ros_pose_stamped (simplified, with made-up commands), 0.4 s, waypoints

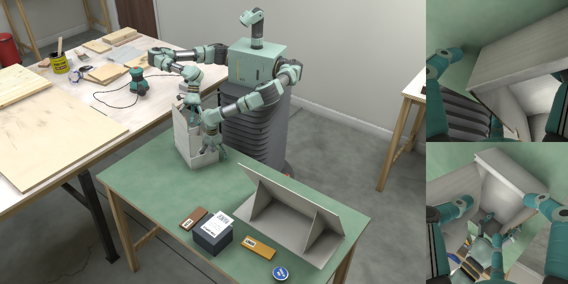R 473 -141 133, 49 15 -86, -76 56 -34, 79, tips 0 -45 146, 43 25 147, -42 25 146. L 519 28 21, -9 -2 -100, 88 -46 -8, 104, tips 0 60 146, 52 -30 147, -52 -30 147. Base. Camera 1721 837 1236, -65 -44 -62, -53 85 -4
right_pose: {position: {x: 0.4730, y: -0.1411, z: 0.1334}, orientation: {x: -0.465, y: 0.844, z: -0.056, w: 0.261}}
right_gripper: {position: 0.0793}
right_thumb: {thumb_x: 0.0000, thumb_y: -0.0454, thumb_z: 0.1461}
right_index: {index_x: 0.0425, index_y: 0.0248, index_z: 0.1469}
right_middle: {middle_x: -0.0417, middle_y: 0.0246, middle_z: 0.1463}
left_pose: {position: {x: 0.5194, y: 0.0281, z: 0.0211}, orientation: {x: -0.855, y: -0.517, z: 0.045, w: 0.018}}
left_gripper: {position: 0.1043}
left_thumb: {thumb_x: 0.0000, thumb_y: 0.0604, thumb_z: 0.1463}
left_index: {index_x: 0.0518, index_y: -0.0301, index_z: 0.1470}
left_middle: {middle_x: -0.0523, middle_y: -0.0299, middle_z: 0.1469}
base: {forward: 0.0000, left: 0.0000, turn_left: 0.000}

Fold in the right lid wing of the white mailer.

right_pose: {position: {x: 0.5366, y: -0.1294, z: 0.1327}, orientation: {x: -0.412, y: 0.846, z: -0.161, w: 0.298}}
right_gripper: {position: 0.0806}
right_thumb: {thumb_x: 0.0000, thumb_y: -0.0486, thumb_z: 0.1467}
right_index: {index_x: 0.0431, index_y: 0.0246, index_z: 0.1470}
right_middle: {middle_x: -0.0420, middle_y: 0.0248, middle_z: 0.1463}
left_pose: {position: {x: 0.5173, y: 0.0305, z: 0.0040}, orientation: {x: -0.854, y: -0.513, z: 0.064, w: 0.048}}
left_gripper: {position: 0.1131}
left_thumb: {thumb_x: 0.0000, thumb_y: 0.0738, thumb_z: 0.1457}
left_index: {index_x: 0.0521, index_y: -0.0303, index_z: 0.1469}
left_middle: {middle_x: -0.0520, middle_y: -0.0296, middle_z: 0.1469}
base: {forward: 0.0001, left: 0.0001, turn_left: 0.000}
